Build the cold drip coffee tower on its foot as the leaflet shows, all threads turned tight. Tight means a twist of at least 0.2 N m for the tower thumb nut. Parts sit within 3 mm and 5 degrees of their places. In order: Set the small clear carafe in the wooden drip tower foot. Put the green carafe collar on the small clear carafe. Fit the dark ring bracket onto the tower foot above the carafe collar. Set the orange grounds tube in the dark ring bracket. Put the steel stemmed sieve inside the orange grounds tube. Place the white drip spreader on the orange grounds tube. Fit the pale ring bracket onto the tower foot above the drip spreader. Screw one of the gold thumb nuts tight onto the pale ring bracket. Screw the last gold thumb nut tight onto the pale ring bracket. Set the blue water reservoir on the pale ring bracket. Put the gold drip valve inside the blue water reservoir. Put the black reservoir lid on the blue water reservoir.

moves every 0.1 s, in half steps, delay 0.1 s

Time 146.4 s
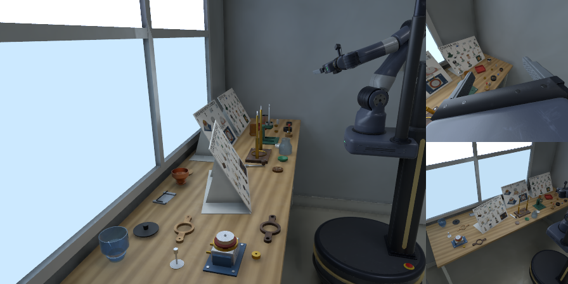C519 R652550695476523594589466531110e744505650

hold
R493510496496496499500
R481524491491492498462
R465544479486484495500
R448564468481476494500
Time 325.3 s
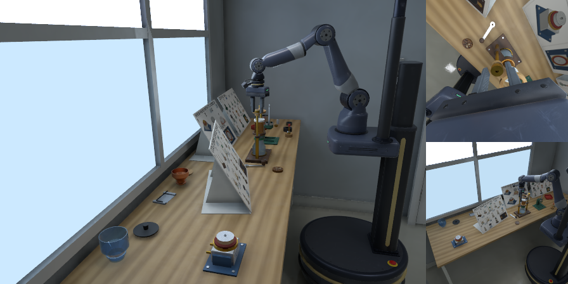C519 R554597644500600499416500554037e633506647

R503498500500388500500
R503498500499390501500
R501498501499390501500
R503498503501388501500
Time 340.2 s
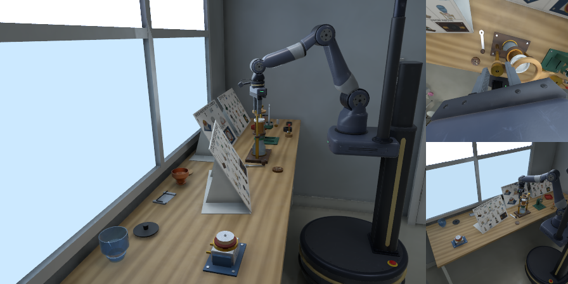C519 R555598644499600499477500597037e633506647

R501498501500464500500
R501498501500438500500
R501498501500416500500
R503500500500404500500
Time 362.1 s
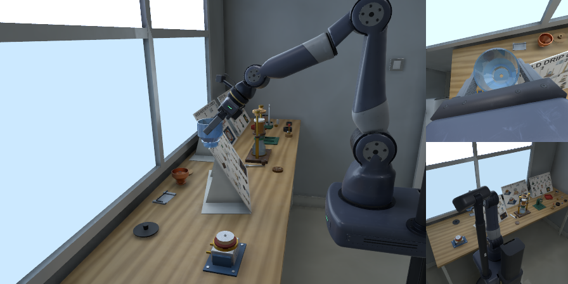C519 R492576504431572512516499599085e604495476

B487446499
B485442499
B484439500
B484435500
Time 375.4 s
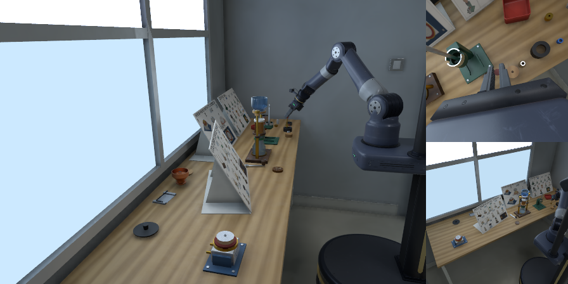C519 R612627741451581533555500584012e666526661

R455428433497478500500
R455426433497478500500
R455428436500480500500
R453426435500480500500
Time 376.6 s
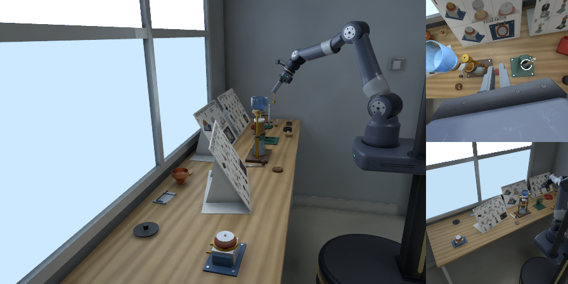C519 R581577696441581505509500600012e665504628

R455432431500478500500
R450438427500478500500
R446450423500478500500
R444464418499478501500
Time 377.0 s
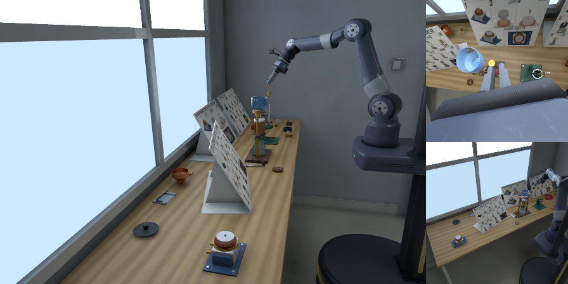C519 R572565682441581497495500600012e664502624

R447478424499480501500
R456488435499484501500
R469494454499488501500
R481498470500492500500
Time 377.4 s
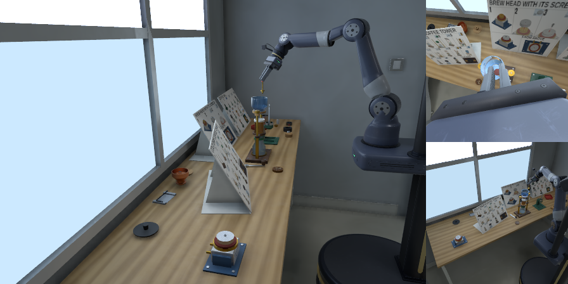C519 R560559665442581488479500598012e660503620

R492498485
hold
hold
hold
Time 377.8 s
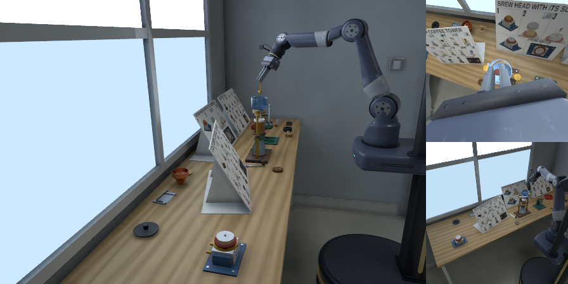C519 R558559662443581486477500597012e659503620

hold
hold
R503500503
hold
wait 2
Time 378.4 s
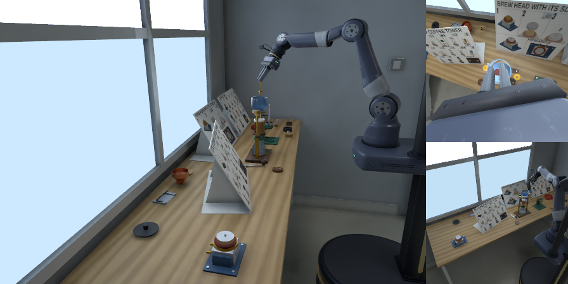C519 R558559662443581486477500597012e659503620

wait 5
R496512489
R492526482
R492542485
R498552493
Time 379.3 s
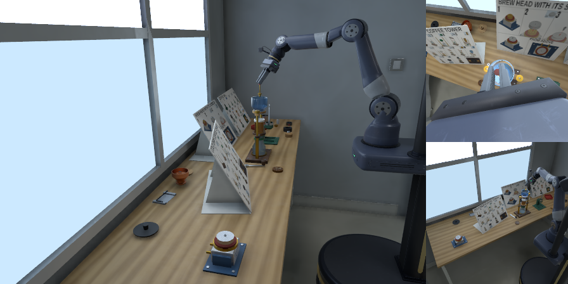C519 R557565660443581487477500597012e658503619

R501558499
R503558500
R503552500
R503542500
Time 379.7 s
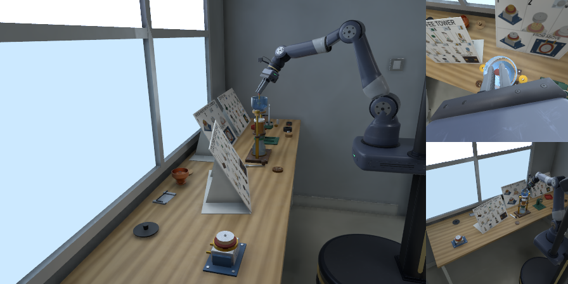C519 R557577659443581486477500597012e656504621

R503530500
R503520500
hold
R501502499
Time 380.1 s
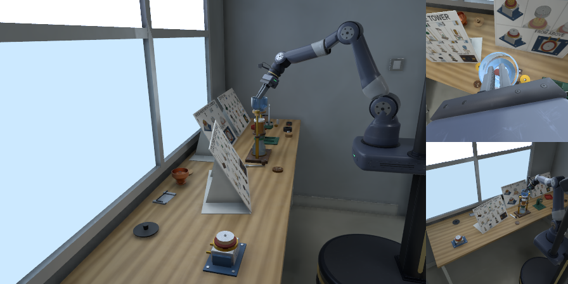C519 R557582660443581487477500597012e655505622

hold
hold
R503504500
R501510501
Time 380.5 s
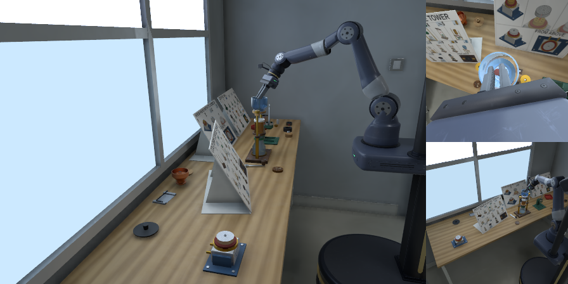C519 R557582659443581487477500597012e655505622

R501514501499500501500
R503516500
R503514500
R503510500
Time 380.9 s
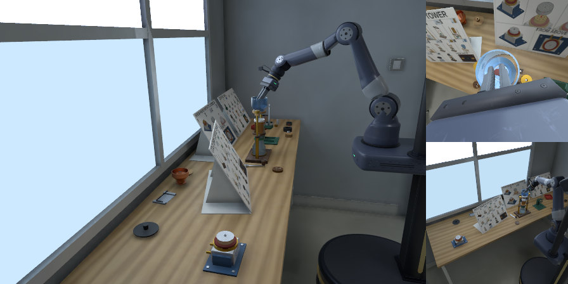C519 R557586660442580486477500597012e654506623

R503506500
hold
hold
R501502501501500499510
R501500501501500499508
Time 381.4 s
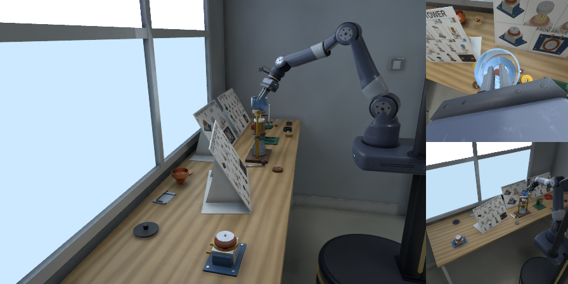C519 R557587659442580486477500597012e654506623

R501498499
R501496499
hold
hold
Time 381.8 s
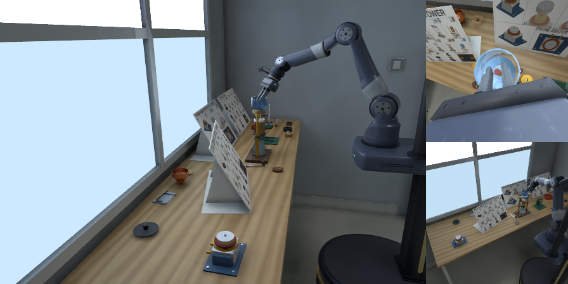C519 R557587660442581487477500597020e654506623

hold
R507484501
R514468502
R517452502
R513444498
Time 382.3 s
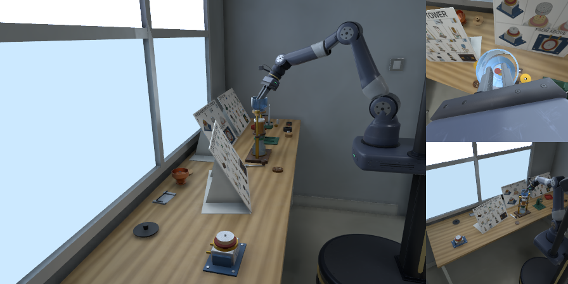C519 R558582660442581487477500597020e657504621

R492436479500500503500
R466440460499500504524
R447472445499500504500
R440514439
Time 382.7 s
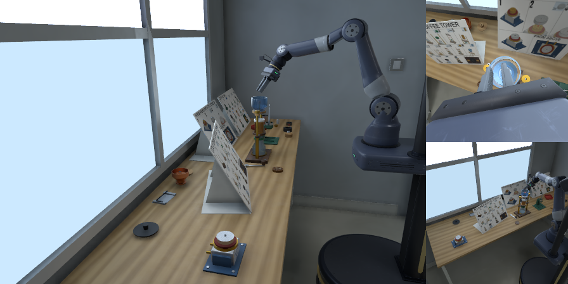C519 R556571655441580486477500597021e659503618

R438540437499500504500
R441550437
R444552440499500504500
R445552441499500504500
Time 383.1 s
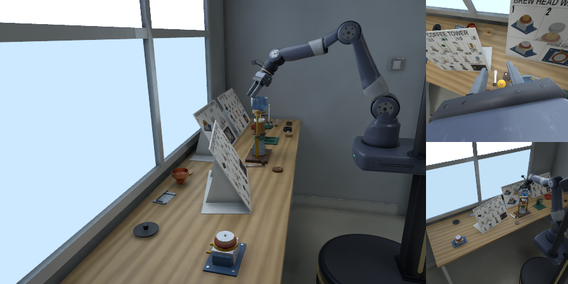C519 R541579640439578486477500597044e648507615

R452544449499500504500
R459536456
R471526469500500503500
R483518480
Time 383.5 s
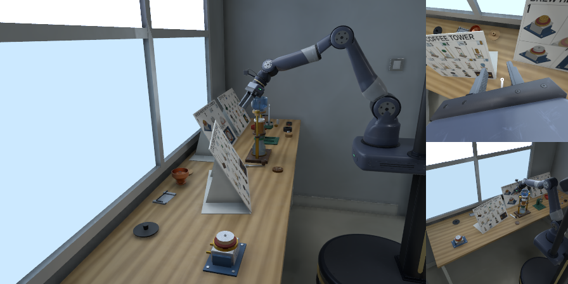C519 R531588629438577485477500597044e641511613

R492506491
hold
R503498500
hold
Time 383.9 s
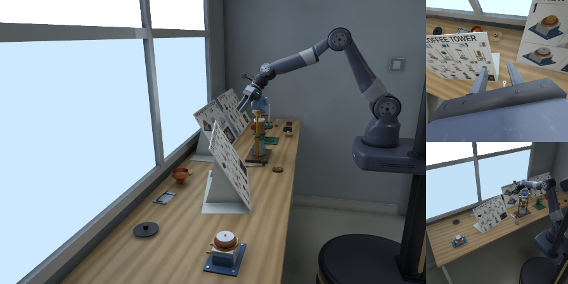C519 R529590627437577486477500597044e640511613

hold
B501504500
B503512500
B504521500
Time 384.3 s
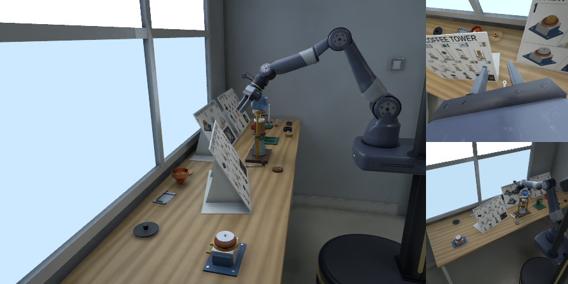C519 R529590627437576485477500597044e640511612

B506530500
B508537500
B510544501
B511550501
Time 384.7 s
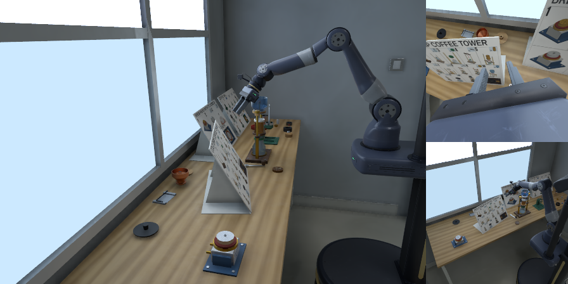C519 R521590614437576485477500597044e631511597

B512557500
B513560500
B514564501
B514566501
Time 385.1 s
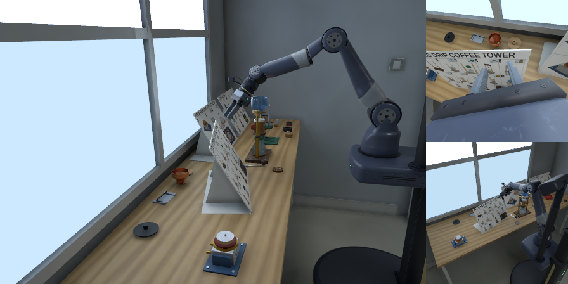C519 R509590591437576485477500597044e617511574

B514567500
B515568500
B515568501
B514566501
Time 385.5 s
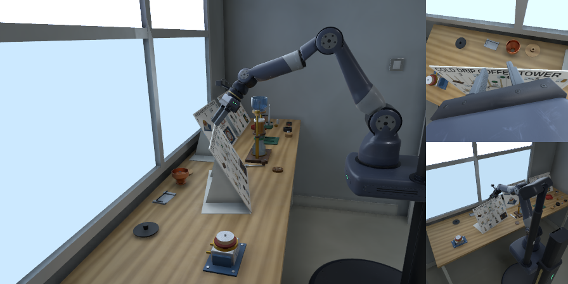C519 R496590568437576485477500597044e606511554

B513563500
B512558500
B511552501
B510546501
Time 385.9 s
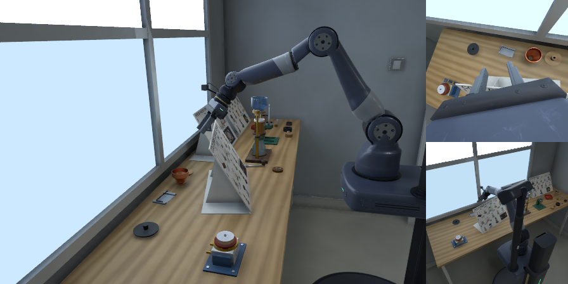C519 R480590541437577485477500597044e590511524

B509540500
B507533500
B505524500
B504516500
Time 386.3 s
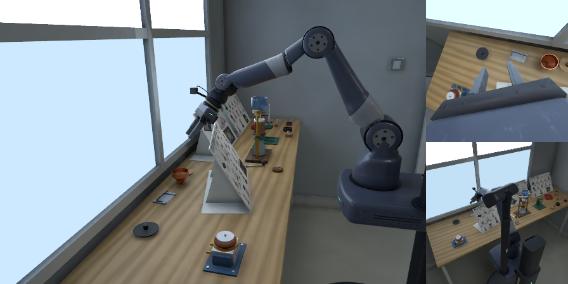C519 R472590526437577485477500597044e582511511

B502508500
hold
hold
hold
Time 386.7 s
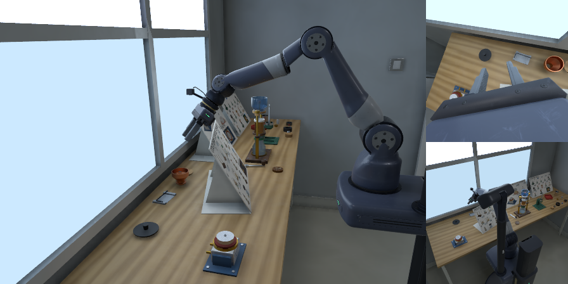C519 R470590523437577485477500597044e581511509

hold
R494510492
R483526480
R468546467500500503500
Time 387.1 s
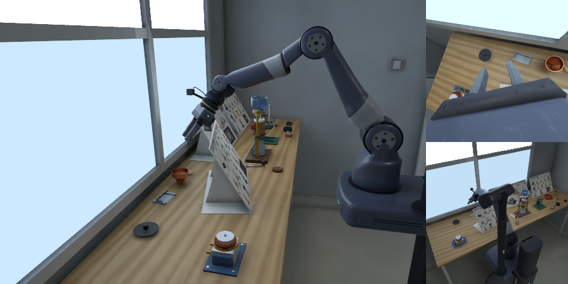C519 R470591523437576485477500597044e580512509

R458560457
R453568450500500503500
R450574445499500504500
R447574445
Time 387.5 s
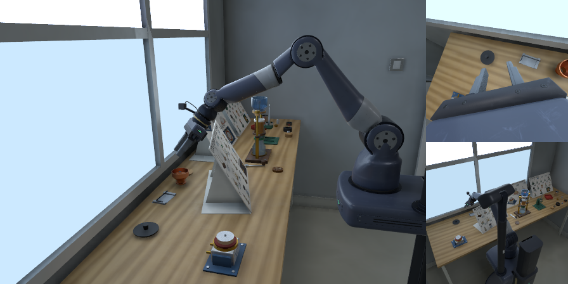C519 R459606512436575485477500597044e568522506

R449574446499500504500
R449572446
R450574448499500504500
R452574449
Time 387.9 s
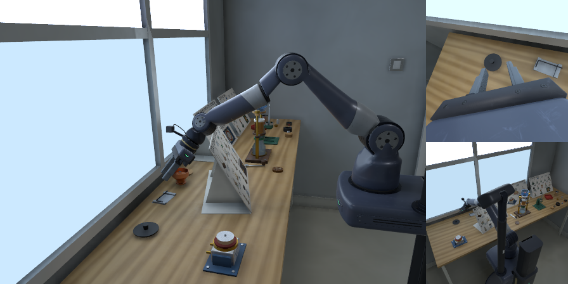C519 R449620502435574484477500597044e559532503

R455576452499500504500
R467572465
R482570478
R493552493500502503500
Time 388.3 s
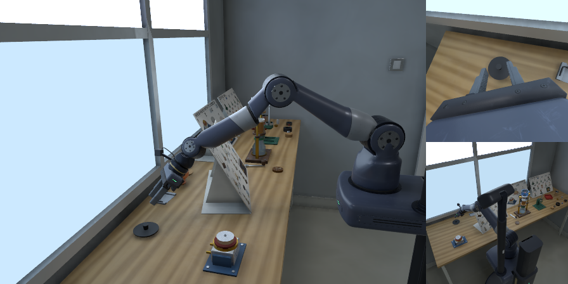C519 R439639491433573484477500597044e548551498

R499534499
R500514500
R503504500
hold
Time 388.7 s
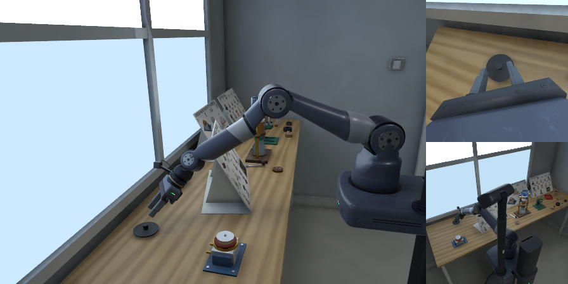C519 R438646490433572485478500597044e547554497

hold
hold
R494510500
R489524498499498501500
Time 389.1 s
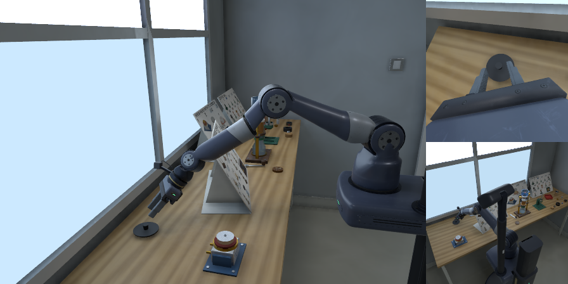C519 R438647490432572485478500597044e546555497

R484536497
R481540497
R483534495
R487526497
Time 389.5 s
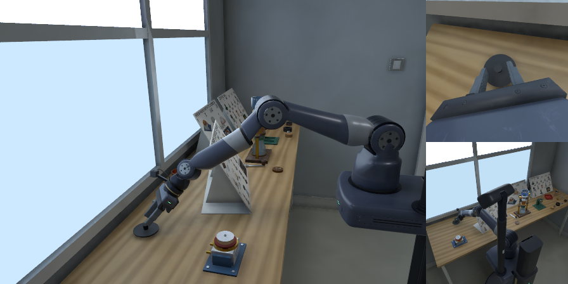C519 R433655489432572484477500597044e543565497

R490520499
R493516499
R497510500
R500500500
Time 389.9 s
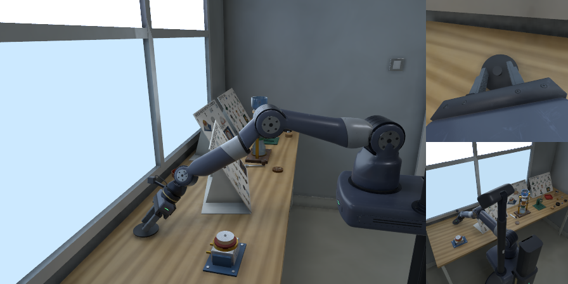C519 R431659489432572484477500597044e542571497

hold
hold
R501498501500500500460
R501498501500500500460
R501498501500500500460
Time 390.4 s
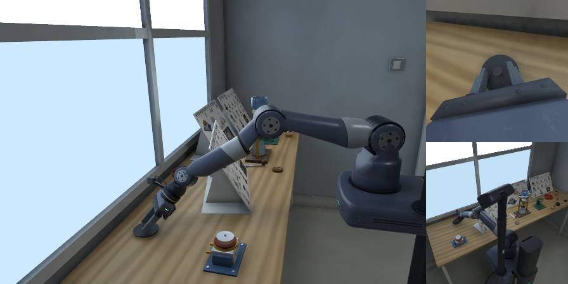C519 R431659489432572484477500597041e542571497

hold
hold
hold
hold
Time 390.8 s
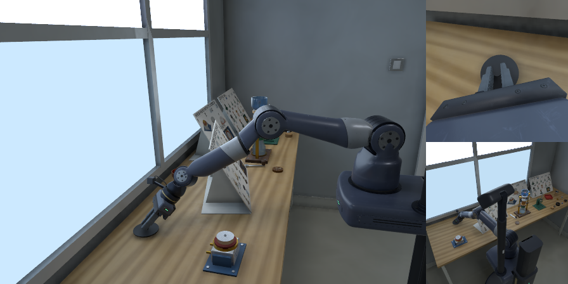C519 R431659489432572484477500597018e542571497

hold
R504480501
R506458502
R514432505500504500500
R525412508500508500500
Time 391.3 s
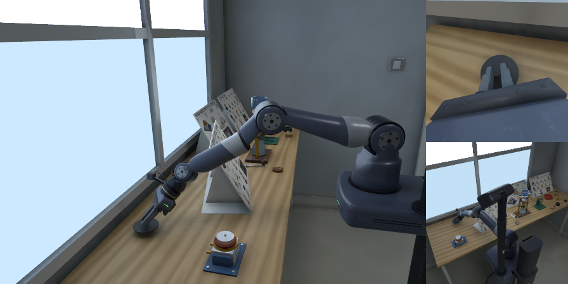C519 R432651489432572485478500597018e544563497

R533400508500510500500
R539398510500512500500
R542398516500512500500
R544398523500512500500
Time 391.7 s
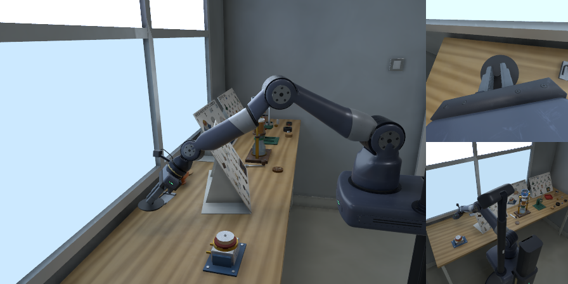C519 R440630491431571490486500599018e552542496

R547406534500512500500
R552412546500514500500
R556422557500514500500
R558432567500512500500
